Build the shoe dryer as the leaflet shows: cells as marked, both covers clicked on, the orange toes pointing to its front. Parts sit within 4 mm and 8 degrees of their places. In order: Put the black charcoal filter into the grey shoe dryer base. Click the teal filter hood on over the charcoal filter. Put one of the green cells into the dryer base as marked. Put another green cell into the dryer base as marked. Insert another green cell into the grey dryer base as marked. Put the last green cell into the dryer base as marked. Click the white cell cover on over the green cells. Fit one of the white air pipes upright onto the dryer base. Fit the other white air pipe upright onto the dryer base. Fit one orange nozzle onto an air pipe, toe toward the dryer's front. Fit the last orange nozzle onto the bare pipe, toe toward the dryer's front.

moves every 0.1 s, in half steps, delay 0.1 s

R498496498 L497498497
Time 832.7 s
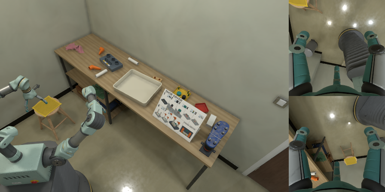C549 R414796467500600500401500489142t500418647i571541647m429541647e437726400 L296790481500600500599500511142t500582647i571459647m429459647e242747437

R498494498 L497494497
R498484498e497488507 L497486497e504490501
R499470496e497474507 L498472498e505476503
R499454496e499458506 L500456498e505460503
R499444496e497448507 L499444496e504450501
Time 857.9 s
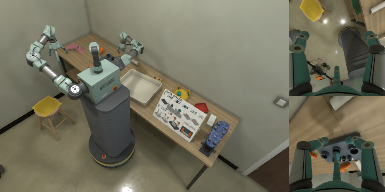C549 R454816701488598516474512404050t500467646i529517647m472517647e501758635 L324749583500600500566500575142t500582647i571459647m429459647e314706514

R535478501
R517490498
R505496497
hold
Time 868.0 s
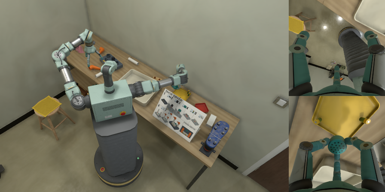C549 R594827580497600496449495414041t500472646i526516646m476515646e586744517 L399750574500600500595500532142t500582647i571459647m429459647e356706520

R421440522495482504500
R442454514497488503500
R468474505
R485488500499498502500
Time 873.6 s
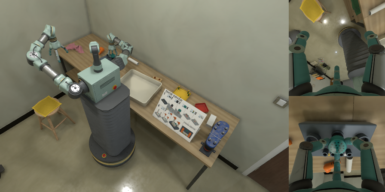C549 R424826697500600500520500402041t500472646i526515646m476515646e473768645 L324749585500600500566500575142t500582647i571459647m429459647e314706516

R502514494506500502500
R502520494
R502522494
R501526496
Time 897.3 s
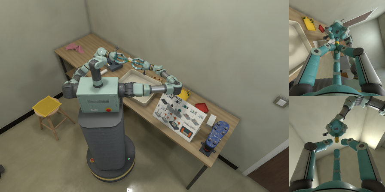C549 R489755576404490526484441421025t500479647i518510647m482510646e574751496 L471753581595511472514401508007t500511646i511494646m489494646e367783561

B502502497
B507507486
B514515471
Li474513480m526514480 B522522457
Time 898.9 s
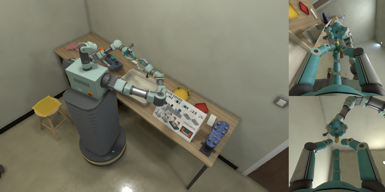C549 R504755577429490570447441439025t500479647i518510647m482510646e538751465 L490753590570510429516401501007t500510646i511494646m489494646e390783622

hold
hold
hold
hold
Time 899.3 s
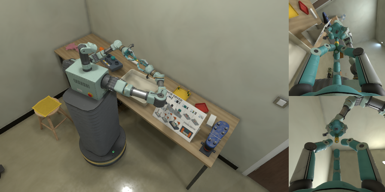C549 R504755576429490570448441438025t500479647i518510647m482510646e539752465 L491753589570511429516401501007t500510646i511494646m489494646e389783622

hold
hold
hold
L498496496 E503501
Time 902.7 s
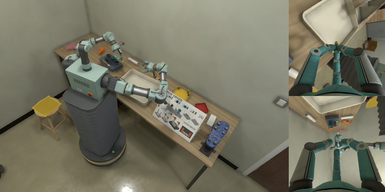C549 R513772579439556556421450465026t500479647i518510647m482510646e542756478 L452789637543578455566439456007t500511646i511494646m490493646e362755636

L427564585533498532500
L427564585531498532500
L427564585531498532500
L427566585533498532500
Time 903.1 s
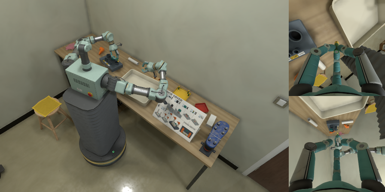C549 R514773579441559555420451466026t500479647i518510647m482510646e542756479 L441800650529591470575459448007t500511646i511494646m490493646e360752636

L427566587533498532500
L429566582533498532500
L434562576530498530500e520514499
L446550562525498523500
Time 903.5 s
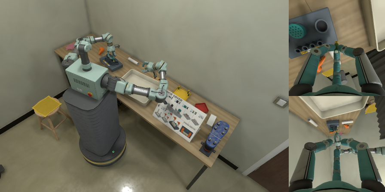C549 R514773579441559555420451466026t500479647i518510647m482510646e542756479 L426814668509599490582487444007t500511646i511494646m490493646e361751636

L460536544519500518500
L475520526
hold
hold
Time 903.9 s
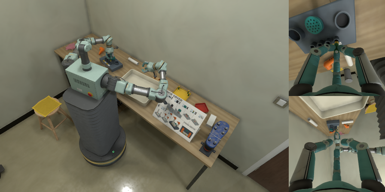C549 R514773579441559555420451466026t500479647i518510647m482510646e542756479 L420820676499600500582501443007t500511646i511494646m490493646e362752636

hold
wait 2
L495500493
L494504489498498502500
L494510489
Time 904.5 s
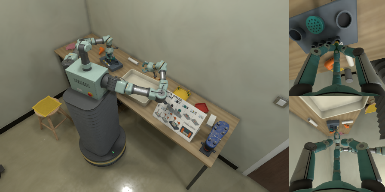C549 R514773579441559555420451466026t500479647i518510647m482510646e542756479 L419821676498600500582502443007t500511646i511494646m490493646e362753636

L497514492i473512481m527514479
L497518496
L498522498
L496524499
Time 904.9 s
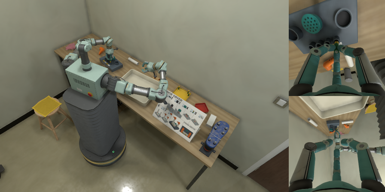C549 R514773579441559555420451466026t500479647i518510647m482510646e542756479 L419824675497600500583502444007t500511646i511493646m490493646e362755636

L496524499
L496524499
L498524498
L498526498
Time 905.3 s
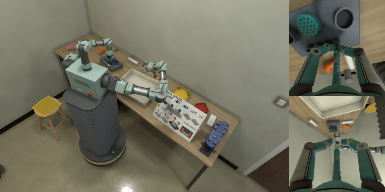C549 R514773579441559555420451466026t500479647i518510647m482510646e542756479 L419829675497600500583502444007t500511646i511493646m490493646e363757636

L498524498
L498516498
hold
hold
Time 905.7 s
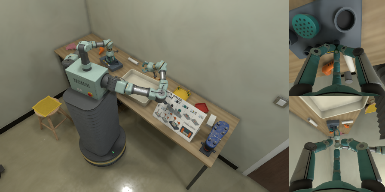C549 R514773579441559555420451466026t500479647i518510647m482510646e542756479 L419831675498600500583502444007t500510646i510493646m490493646e363759635

hold
L495502497t500487493i479510487m521511486
L495498497t500495498i492503496m508504496
L495496497t500501500i501500500m499500500
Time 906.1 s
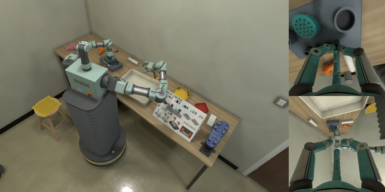C549 R514773579441559555420451466026t500479647i518510647m482510646e542756479 L419831675498600500583502444008t500511646i511493646m489493646e363759635

Lt500502500i502499500m499499500
R496496499 Lt500503500i502499500m498499500
Lt500504500i503498500m497498500
Lt500508500i506497500m494497500
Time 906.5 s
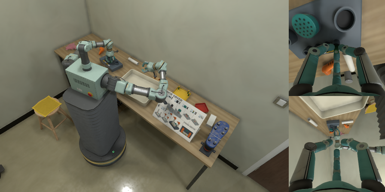C549 R514773579441559555420451466026t500479647i518510647m482510646e542756479 L419831675497600500583502444015t500514646i514492647m487492647e363759635

Lm495498500
Li503499500
R501496492496502501500 L496494499
R509492475490506503500 L496486499
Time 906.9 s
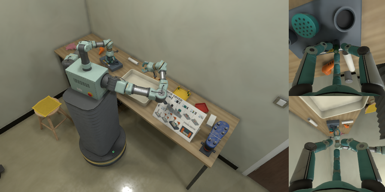C549 R514773579441559555420451466026t500479647i518510647m482510646e542756479 L419831675497600500583502444026t500521646i518490647m482490647e363759635

R518486455483512506500 L498476498
R527480434475518511500 L498462498
R532476423470522514500 L493450491500496498500
R536476422470524514500 L482440470499486496500
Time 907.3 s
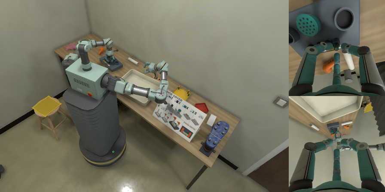C549 R517771571442562553420444478026t500479647i518510647m482510646e541752474 L419827675497600500583502444026t500521646i518490647m482490647e363757636

R533476431471522512500 L471436449497476494500
R527480446477518509500 L460436433495468495500
R519484463483512506500 L456434427493464495500
R509492481 L458434427493462495500
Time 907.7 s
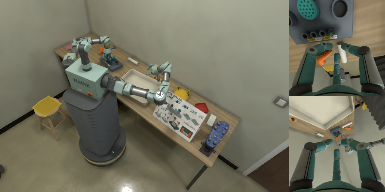C549 R524767559444566550423436499026t500479647i518510647m482510646e538745464 L414815664501600498591498459026t500521646i518490647m482490647e349750636

R503496492496502501500 L463438436493466495500
L473448449493474495500
L479464465495482497500
L489480479
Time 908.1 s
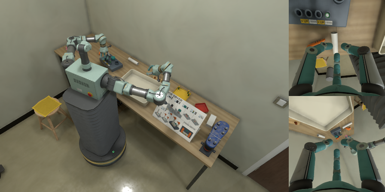C549 R525767558444567549424435501026t500479647i518510647m482510646e538745464 L409806656504600496596495474026t500521646i518490647m482490647e340748635

hold
hold
hold
B499499502
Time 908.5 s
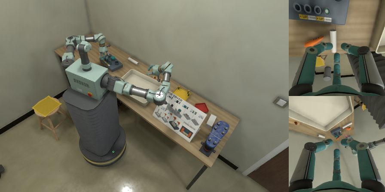C549 R525767559444567549424436501026t500479647i518510647m482510646e538745464 L409805654505600495597494477026t500521646i518490647m482490647e338747635

B496495509
B491489520
B486483531
B481477542
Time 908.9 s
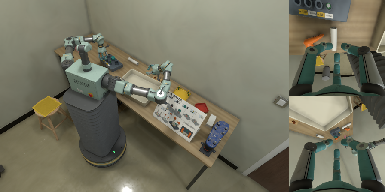C549 R524767561442567546423436498026t500479647i518510647m482510646e541745465 L404805652505600495598494481026t500521646i518490647m482490647e336747631

R501498492 B477471552
B473465561
B470461568
B468458574
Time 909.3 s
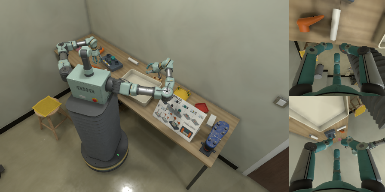C549 R522767565436567537425436486026t500479647i518510647m482510646e553745473 L389805635506600496600494497026t500521646i518490647m482490647e326747606

B467457578
B467455580
B467455580
B467456578
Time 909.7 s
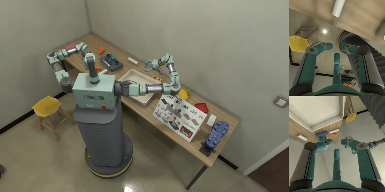C549 R518767572428567519431436467026t500479647i518510647m482510646e572745494 L371805605507600498597494523026t500521646i518490647m482490647e317747557

B468458574
B470461569
B473465562
B477470554
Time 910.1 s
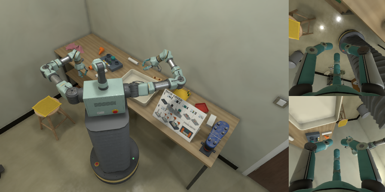C549 R514767576426567504440435453026t500479647i518510647m482510646e583745511 L363805579507600499590494542026t500521646i518490647m482490647e320747520

B481476544
B485482534
B490488522
B495494511
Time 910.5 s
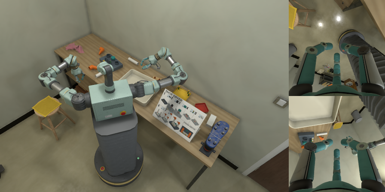C549 R511767579426567496445435447026t500479647i518510647m482510646e586745521 L361805565507600500585494552026t500521646i518490647m482490647e324747502

hold
hold
hold
hold
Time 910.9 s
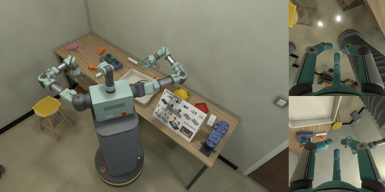C549 R510767579426567495445436447026t500479647i518510647m482510646e587745521 L360805565507600500585494552026t500521646i518490647m482490647e324747501

hold
R501500496 L501500496
R498512496e497520508 L500512497e502516504
R497530498e497538508 L497532498e502534504
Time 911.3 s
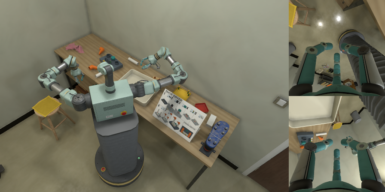C549 R511768579426567496445436447026t500479647i518510647m482510646e587745521 L361805564507600500585494552026t500521646i518490647m482490647e324747501

R497548498e498554506 L497550498e502552504
R497558498e499558504 L498560499e502560504
R500558497e498556503 L500558497e502558504
R501552496e499554504 L500552497e502554504
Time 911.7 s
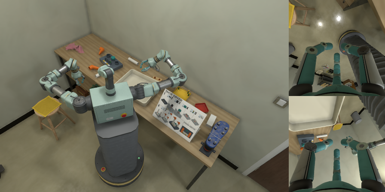C549 R510776579426567495445435447026t500479647i518510647m482510646e587752521 L360814565507600500585494552026t500521646i518490647m482490647e325754501

R499544494e497556508 L501544496e502548504
R498530496e496554509 L498530496e502540504
hold
hold
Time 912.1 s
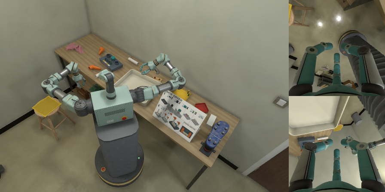C549 R510784579426567495445436447026t500479647i518510647m482510646e587761521 L361822564507600500585494552026t500521646i518490647m482490647e325763501

hold
L500498497
hold
hold
E493499
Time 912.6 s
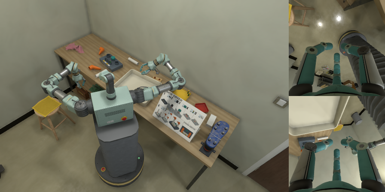C549 R510784579426567495445436447026t500479647i518510647m482510646e587762521 L361822564507600500585494552026t500521646i518490647m482490647e324764501

E472494
E440487
E406479
E379474
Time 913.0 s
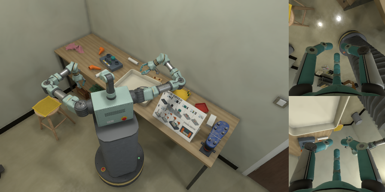C549 R510784579426567495445436447026t500479647i518510647m482510646e587762521 L361822564507600500585494552026t500521646i518490647m482490647e325764501

E367471
E370472
E390476
E423483
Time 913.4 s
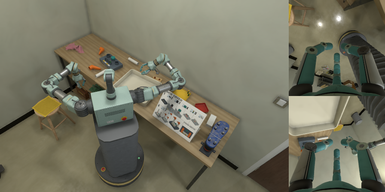C549 R510784579426567495445436447026t500479647i518510647m482510646e587762521 L361822564507600500585494552026t500521646i518490647m482490647e325764501

hold
hold
hold
hold
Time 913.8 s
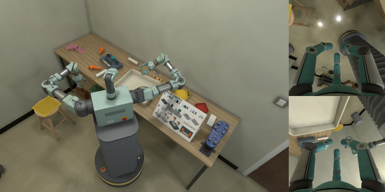C549 R510784579426567495445436447026t500479647i518510647m482510646e587762521 L361822564507600500585494552026t500521646i518490647m482490647e324764501

hold
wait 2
R508476515502500491500t500497500i503502500m497502501
R519454534503500481500
R541438556507500469500m498502500
